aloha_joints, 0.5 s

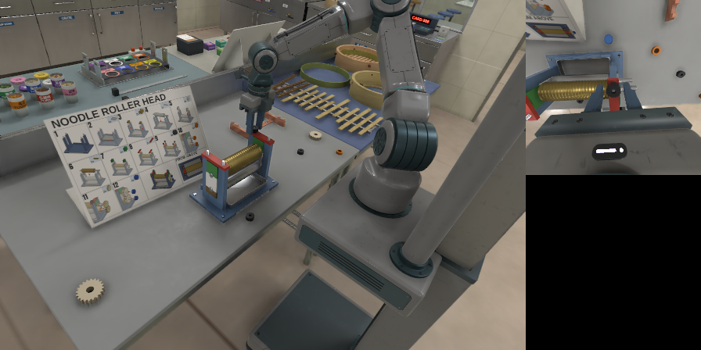R joints 53 54 75 119 -62 62 -126, 488 14 191, 0 0 -100, 2 -100 0, 36. Torso joints 595. Base. Camera -50 713 717, 44 -64 -63, -76 -64 12
[0.917, 0.939, 1.316, 2.084, -1.083, 1.086, -2.203, 0.33, 0.595, 0.000, 0.000, 0.000]

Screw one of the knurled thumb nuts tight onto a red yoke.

[0.944, 1.035, 1.396, 2.084, -1.158, 1.181, -2.829, 0.33, 0.595, 0.000, 0.000, 0.000]
